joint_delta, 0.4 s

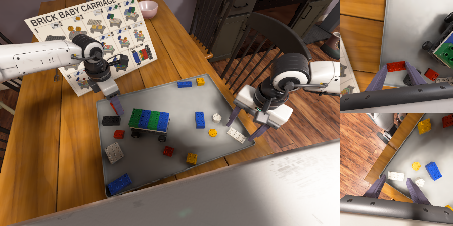R joints 65 78 -84 131 -106 80 -69, 315 -313 810, 0 0 -100, 84 55 0, 72. L joints 88 16 -111 68 -83 69 -17, 546 104 780, 0 0 -100, -92 -38 0, 62. Torso joints 335. Base. Head -14 57. Camera 138 -17 1291, 53 -13 -84, -24 -97 0

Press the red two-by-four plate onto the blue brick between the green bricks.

L555517521575513542491490 B500500500
